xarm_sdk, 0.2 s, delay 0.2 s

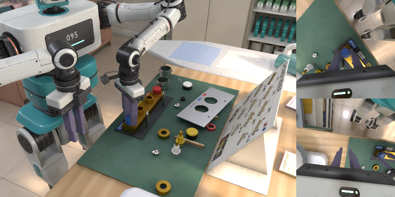R 374 -204 172, 0 0 -100, -20 98 0, 26. L 362 45 63, 0 0 -100, -95 31 0, 37. Base. Camera 944 -595 762, -50 65 -57, 79 62 0
right.set_servo_cartesian([373.6, -204.2, 172.1, -179.9, 0.1, -168.3])
right.set_gripper_position(176)
left.set_servo_cartesian([362.1, 45.3, 63.3, -179.9, -0.1, -108.1])
left.set_gripper_position(247)
base.move(0.0, 0.0, 0.0)

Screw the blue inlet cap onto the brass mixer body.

right.set_servo_cartesian([373.7, -204.2, 171.8, -179.9, 0.1, -168.3])
left.set_servo_cartesian([362.0, 45.1, 62.3, -179.9, -0.1, -132.1])
left.set_gripper_position(180)
